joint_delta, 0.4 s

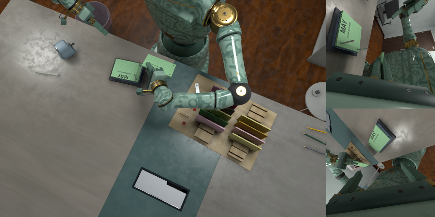R joints 86 65 -48 122 -89 103 -138, 415 -189 986, -12 62 -77, -28 -77 -57, 110. L joints 97 50 -89 106 -48 76 -43, 422 71 930, -49 -81 -33, -53 -3 85, 4. Torso joints 182. Base. Camera 765 429 1991, -20 -17 -96, -59 81 -2

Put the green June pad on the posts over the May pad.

R496500499499500497498500 L428308506292595515509496 T501 B500500500
